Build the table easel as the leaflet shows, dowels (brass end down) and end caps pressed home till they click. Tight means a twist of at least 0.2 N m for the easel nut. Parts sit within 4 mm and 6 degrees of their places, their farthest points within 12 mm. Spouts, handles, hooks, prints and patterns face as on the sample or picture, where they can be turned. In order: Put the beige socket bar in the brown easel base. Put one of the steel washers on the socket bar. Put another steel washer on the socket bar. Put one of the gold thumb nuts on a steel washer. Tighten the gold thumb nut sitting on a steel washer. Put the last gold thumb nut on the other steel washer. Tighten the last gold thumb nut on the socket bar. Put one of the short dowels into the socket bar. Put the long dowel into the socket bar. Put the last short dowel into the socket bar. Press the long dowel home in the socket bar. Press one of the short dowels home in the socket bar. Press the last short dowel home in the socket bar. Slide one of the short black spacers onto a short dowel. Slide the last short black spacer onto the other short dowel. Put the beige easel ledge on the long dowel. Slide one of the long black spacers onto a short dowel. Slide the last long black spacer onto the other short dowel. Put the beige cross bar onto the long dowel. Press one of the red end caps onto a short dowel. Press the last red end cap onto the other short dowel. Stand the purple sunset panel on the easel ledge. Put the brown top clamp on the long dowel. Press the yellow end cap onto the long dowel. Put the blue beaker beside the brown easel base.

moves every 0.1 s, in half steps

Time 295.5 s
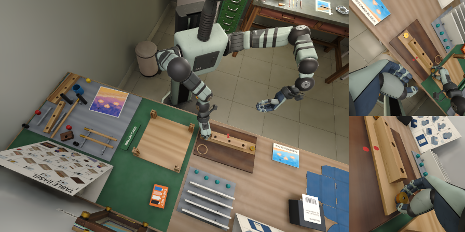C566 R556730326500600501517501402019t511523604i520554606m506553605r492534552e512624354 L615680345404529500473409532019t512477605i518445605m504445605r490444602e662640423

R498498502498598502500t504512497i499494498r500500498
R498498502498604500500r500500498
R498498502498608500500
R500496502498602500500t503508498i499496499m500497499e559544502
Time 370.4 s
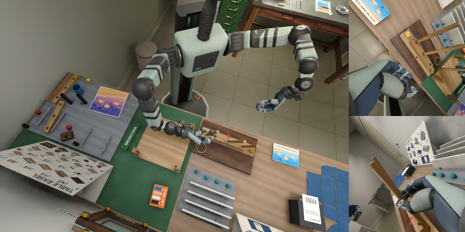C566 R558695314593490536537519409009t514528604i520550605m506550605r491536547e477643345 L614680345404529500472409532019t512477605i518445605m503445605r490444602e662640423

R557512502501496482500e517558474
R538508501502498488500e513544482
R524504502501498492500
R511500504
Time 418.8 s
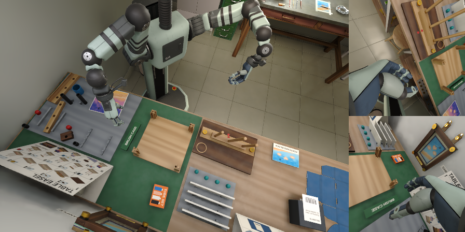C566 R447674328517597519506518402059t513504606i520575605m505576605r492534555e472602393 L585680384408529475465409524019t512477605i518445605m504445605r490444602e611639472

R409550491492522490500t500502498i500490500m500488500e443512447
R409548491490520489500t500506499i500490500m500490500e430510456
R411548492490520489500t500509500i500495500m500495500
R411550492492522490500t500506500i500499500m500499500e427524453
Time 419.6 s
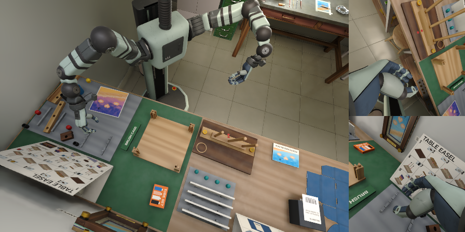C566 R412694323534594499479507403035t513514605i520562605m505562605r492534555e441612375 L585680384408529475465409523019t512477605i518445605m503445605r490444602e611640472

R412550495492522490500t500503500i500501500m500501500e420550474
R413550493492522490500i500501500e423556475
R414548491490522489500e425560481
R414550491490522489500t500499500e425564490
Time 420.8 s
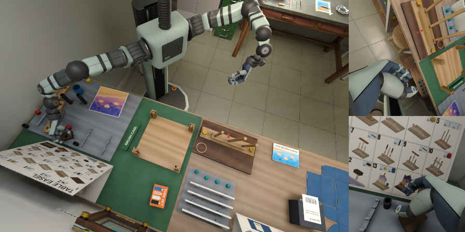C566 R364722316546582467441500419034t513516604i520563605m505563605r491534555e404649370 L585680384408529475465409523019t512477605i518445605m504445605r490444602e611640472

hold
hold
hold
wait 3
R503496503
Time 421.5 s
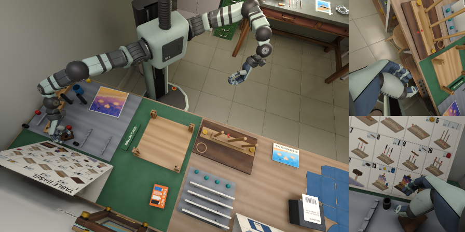C566 R364722316546582466441500419034t513516604i520563605m505563605r491534555e403649370 L585680384408529475465409523019t512477605i518445605m503445605r490444602e611640472

hold
hold
R501500503
R504504500
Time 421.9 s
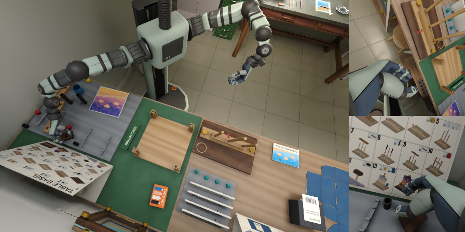C566 R364722316546582466441500419034t513516604i520563605m505563605r491534555e404648370 L585680384408529475465409523019t512477605i518445605m504445605r490444602e611640472

R511510496
R519518491
R526524488
R526528486
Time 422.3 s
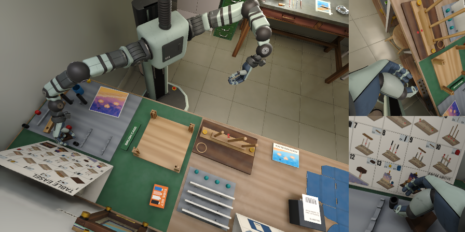C566 R368727313546582466441500419034t513516604i520563605m505563605r491534555e405649369 L585680384408529475465409523019t512477605i518445605m504445605r490444602e611640472

R524528487
R515524491
R508518497
R504512500
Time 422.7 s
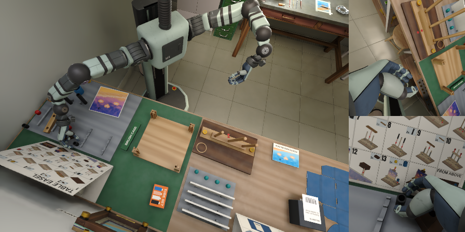C566 R371732311546582466441500419034t513516604i520563605m505563605r491534555e405650368 L585680384408529475465409523019t512477605i518445605m503445605r490444602e611640472

R504508502
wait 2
Rt500502500i500498500m500499500
Rt500505500i500495500m500495500
hold
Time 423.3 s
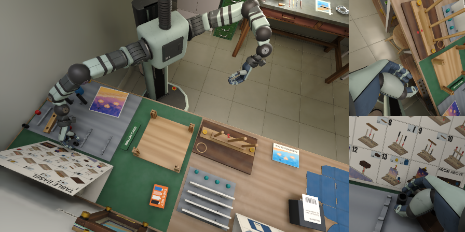C566 R372733311546582466441500419031t513518604i520561605m505562605r491534555e405651368 L585680384408529475465409523019t512477605i518445605m503445605r490444602e611640472

Rt500505500i500495500m500495500
Rt500504500i500495500m500495500
Rt500504500i500495500m500495500
Rt500504500i500495500m500495500
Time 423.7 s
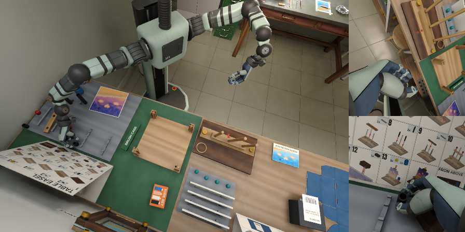C566 R372733311546582466441500419020t513523604i520555605m505555605r491534555e405651368 L585680384408529475465409523019t512477605i518445605m503445605r490444602e611640472

Rt500504500i500495500m500495500
Rt500501500i500499500m501500500
Rt500506498i499498499m500499499
Rt501511497i499496498m500497498r500500498
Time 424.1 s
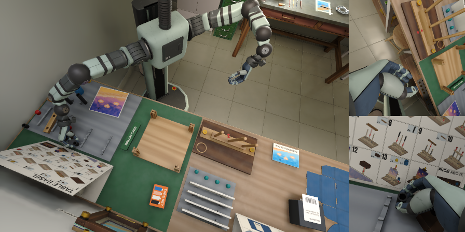C566 R372733311546582466441500419018t513523605i520553606m505554605r491534555e405651368 L585680384408529475465409523019t512477605i518445605m503445605r490444602e611640472

Rt501514496i499494498m499494498
Rt501512497m500494498r501500497
R501496503i499493498m500494498
R501492503r500500498
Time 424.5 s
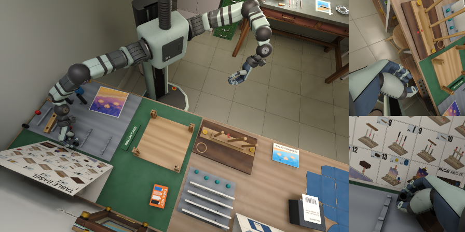C566 R372733311546582466441500419015t513525604i520553605m505553605r492534552e405651368 L585680384408529475465409523019t512477605i518445605m503445605r490444602e611640472

R499482502r500500498
R499472502t501512496r500500498
R501462503
R501458503r500500498
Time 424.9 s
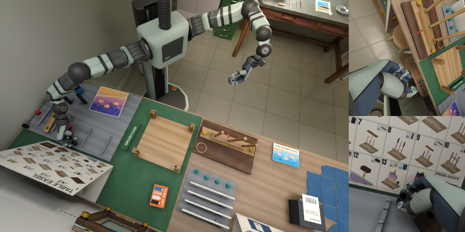C566 R372728311546582466441500419015t513525604i520553605m505553605r492534550e407648368 L585680384408529475465409523019t512477605i518445605m504445605r490444602e611640472

R501466503
R499478502
R499488502r500501498
hold
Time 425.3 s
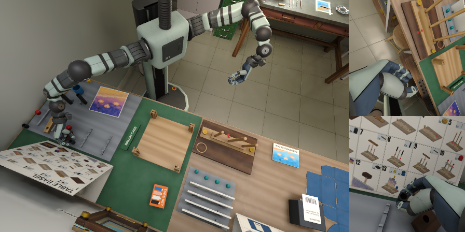C566 R371723311546582466441500419015t513525604i520553605m505553605r492534549e408645367 L585680384408529475465409523019t512477605i518445605m503445605r490444602e611640472

hold
hold
R498488508t501512497r500501499
R493474515
R484454526
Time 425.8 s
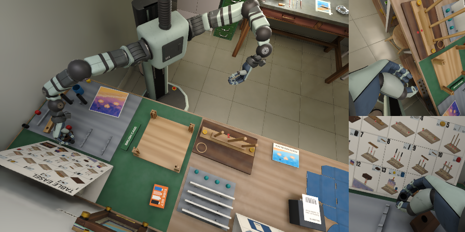C566 R371721312546582466441500419015t513525604i520553605m505553605r492535547e408644368 L585680384408529475465409523019t512477605i518445605m504445605r490444602e611640472

R480438535
R478430538
R479432536
R482446529
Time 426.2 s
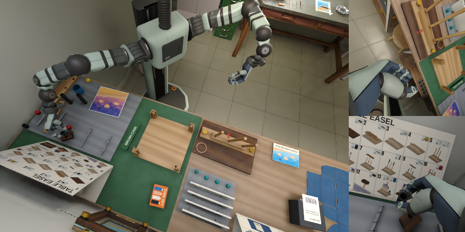C566 R367709319546582466441500419015t513525604i520553605m505553605r492536547e408639371 L585680384408529475465409523019t512477605i518445605m503445605r490444602e611640472

R489464519
R493484510
R498494504
hold
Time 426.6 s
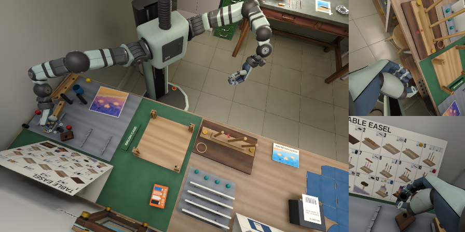C566 R365703322546582466441500419015t513525604i520553605m505553605r492536547e408637372 L585680384408529475465409523019t512477605i518445605m504445605r490444602e611640472

R501498503
hold
B504504500
B510511500
B518520500
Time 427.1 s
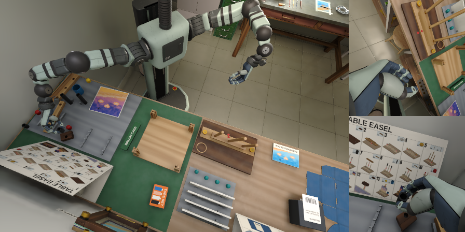C566 R366703322547582466441500419015t513525604i520553605m505553605r492536547e411637372 L586679384408529475465409524019t512477605i518445605m503445605r490444602e613640471

B524527500
B531534499
B536540499
B541544499
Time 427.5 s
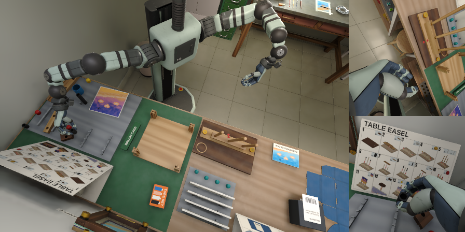C566 R382702320546582466441500419015t513525604i520553605m505553605r492536547e429637369 L602680382408529475465409524019t512477605i518445605m503445605r490444602e632640469

B544548500
B545550500
B546551500
B547551499
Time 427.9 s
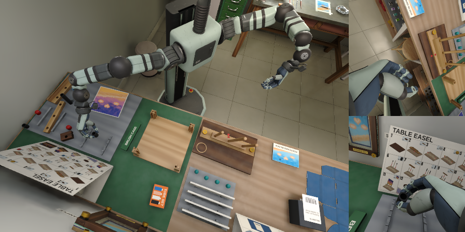C566 R413703315546582466441500419015t513525604i520553605m505553605r492536547e457637366 L634680377408529475465409523019t512477605i518445605m503445605r490444602e660640465

B545549499
B542547499
B538542500
B534537500
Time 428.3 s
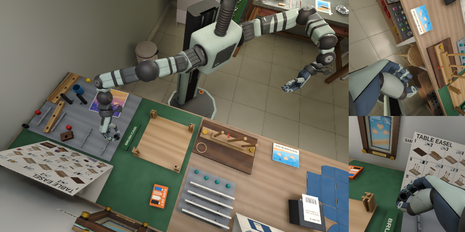C566 R440703312546582466441500419015t513525604i520553605m505553605r492536547e483637362 L660680373407529475465409524019t512477605i518445605m503445605r490444602e687640461

B528531500
B522524499
B515517500
B508509500
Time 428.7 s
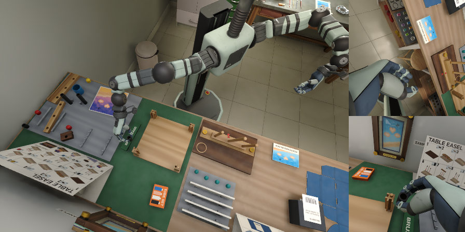C566 R454702310546582466441500419015t513525604i520553605m505553605r492536547e497637360 L675680371407529475466409524019t512477605i518445605m504445605r490444602e701640459

hold
hold
hold
hold
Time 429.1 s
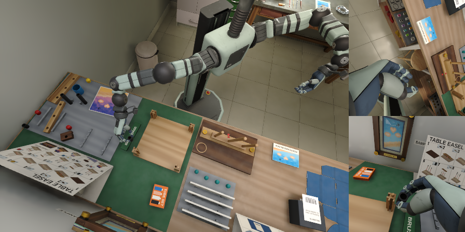C566 R454703310546582466441500419015t513525604i520553605m505553605r492536547e498637360 L675679371408529475465409524019t512477605i518445605m503445605r490444602e702640459

hold
hold
hold
hold
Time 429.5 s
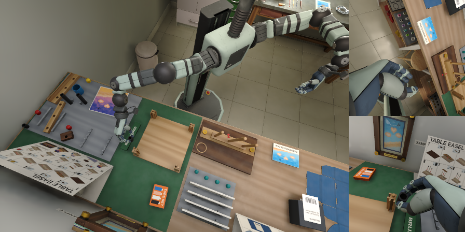C566 R455703310546582466441500419015t513525604i520553605m505553605r492536547e498637360 L675680371407529475465409524019t512477605i518445605m503445605r490444602e702640459

hold
B503505494
B508512485
B514521475
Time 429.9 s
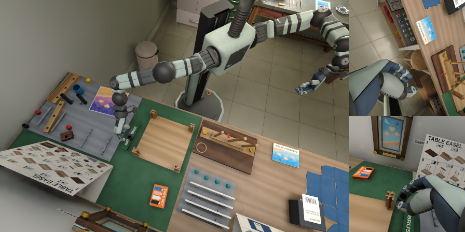C566 R454703311546582465440500420015t513525604i520553605m505553605r492536547e499637362 L675679370407529476465409524019t512477605i518445605m503445605r490444602e705640456

B519528466
B525536457
B529542448
B533547442
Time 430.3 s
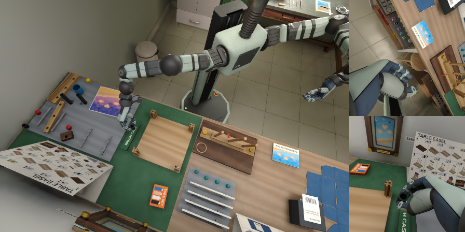C566 R456703328541582460430500429015t513525604i520553605m505553605r492536547e507637372 L683680358405529489469409528019t512477605i518445605m503445605r490444602e722640441

B536550437
B539553433
B542556429
R502498500 B542557428
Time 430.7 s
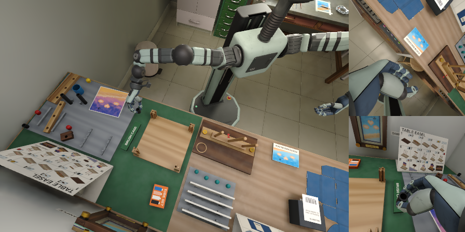C566 R461703350534582453419500441015t513525604i520553605m505553605r492536547e520637386 L690680341404529505474409533019t512477605i518445605m503445605r490444602e745640411

B542557428
B541556429
B539553433
B536549438
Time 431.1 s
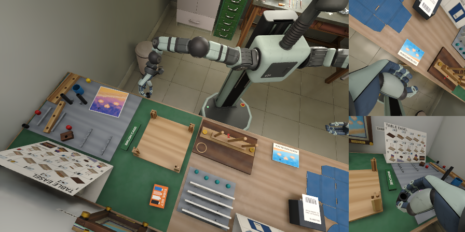C566 R475702377522582447408500462015t513525604i520553605m505553605r492536547e538637398 L695680315408529527483409538019t512477605i518445605m503445605r490444602e763640376

B533546443
B528540450
B524534457
B518527467
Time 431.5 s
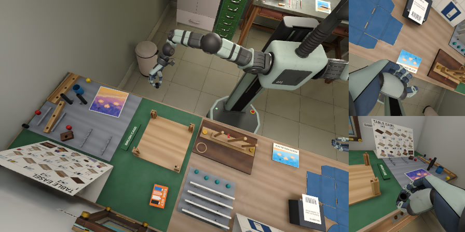C566 R486702393513582444403500476015t513525604i520553605m505553605r492536547e552637404 L695680298413529541489409540019t512477605i518445605m503445605r490444602e771640349

B513520476
B507511486
hold
hold
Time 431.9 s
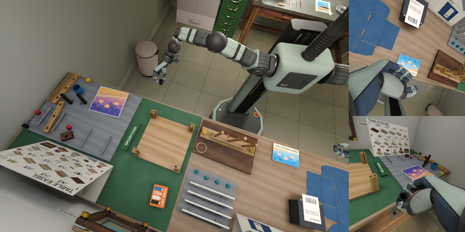C566 R491702398511582444402500481015t513525604i520553605m505553605r492536547e556637405 L694680293415529545491409541019t512477605i518445605m503445605r490444602e773640340

hold
hold
hold
hold
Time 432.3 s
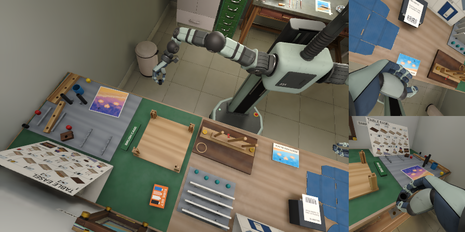C566 R490703398511582444402500481015t513525604i520553605m505553605r492536547e556637405 L693680294415529545490409541019t512477605i518445605m503445605r490444602e772640340

hold
hold
hold
R502498499
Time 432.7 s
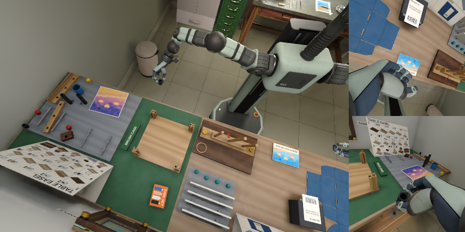C566 R490703398511582444402500481015t513525604i520553605m505553605r492536547e556637405 L694680294415529545490409541019t512477605i518445605m503445605r490444602e773640340

R499496492
R493494479500502500500
R487494466500504500500e508486485
R484492452500504500500e511482482
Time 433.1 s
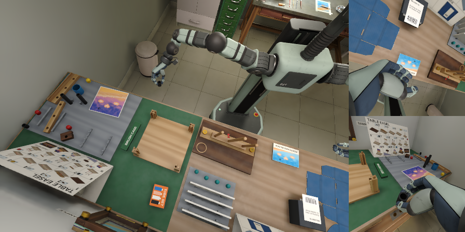C566 R488702394510582444402500482015t513525604i520553605m505553605r492536547e557636403 L694680293415529545490409541019t512477605i518445605m503445605r490444602e773640340

R482488439500504500500e513478477
R484488425500506500500e517476469
R487486409501506502500e520472466
R493484395501506502500e523472461
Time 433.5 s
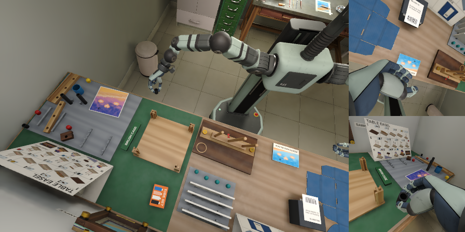C566 R485701380508582443401500485015t513525604i520553605m505553605r492536547e560631398 L694680293415529545490409541019t512477605i518445605m503445605r490444602e773640340

R502480384e527470460
R514480375500502500500e531470460
R527478369e535470459
R542478364e538470460
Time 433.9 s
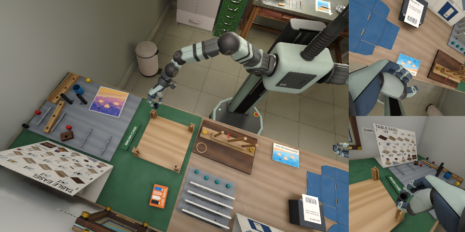C566 R486696351507582443401500488015t513525604i520553605m505553605r492536547e567624389 L694680293415529545490409541019t512477605i518445605m503445605r490444602e773640340

R555478366e538472462
R566478373500498500500e537474467
R575482383500496500500e536478469
R579484394500494500500e534480474
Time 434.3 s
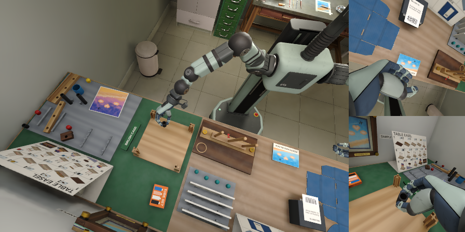C566 R499693323508582443401500486015t513525604i520553605m505553605r492536547e575619383 L694680293415529545490409541019t512477605i518445605m504445605r490444602e773639340

R580486409500494500500e530484477
R576488424500494500500i499494498m499493497e528486482
R569490440e523490486
R557492454498496501500e518492490
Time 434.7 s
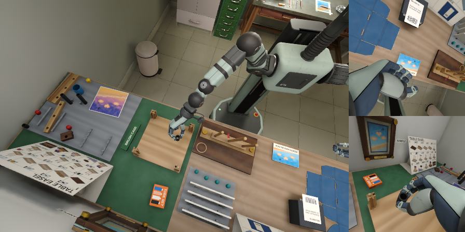C566 R515691306510582444402500483015t513525604i520553605m505552605r492536547e581615379 L694680293415529545491409541019t512477605i518445605m503445605r490444602e773640340

R543494469498496501500e512496492
R526498483e506498494
R513498494e503500495
Re499502496
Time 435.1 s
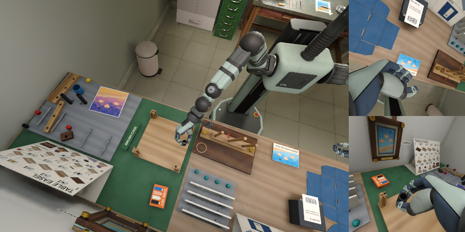C566 R522690301511582444402500481015t513525604i520552605m504552605r492536547e582614378 L694680293415529545491409541019t512477605i518445605m503445605r490444602e773639340

hold
hold
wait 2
R499498504m500495498
hold
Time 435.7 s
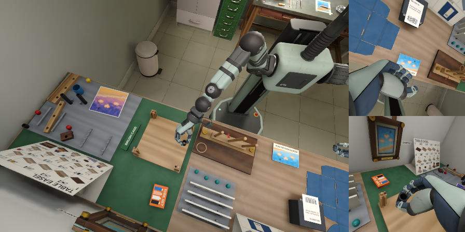C566 R521690302511582444402500481015t513525604i520552605m504552605r492536547e582614378 L694680293415529545491409541019t512477605i518445605m503445605r490444602e773640340

hold
hold
R501500502e492504502
Re475508521
Re460514538
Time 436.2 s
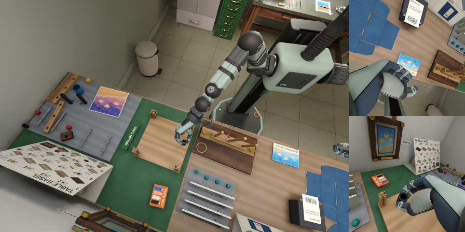C566 R521690302511582444402500481015t513525604i520552605m504552605r492536547e580615381 L694680293415529545491409541019t512477605i518445605m503445605r490444602e773639340

R501498502e455520542
Re454526540
R503498501e454532538
Re454536534
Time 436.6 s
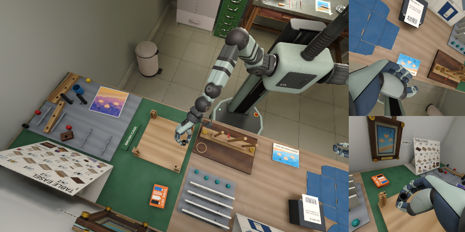C566 R521690302511582443402500481015t513525604i520552605m504552605r492536547e570620390 L694680293415529545491409541019t512477605i518445605m503445605r490444602e773640340

R503498501e457540529
Re458546526
R503498501e461550521
Re464550518
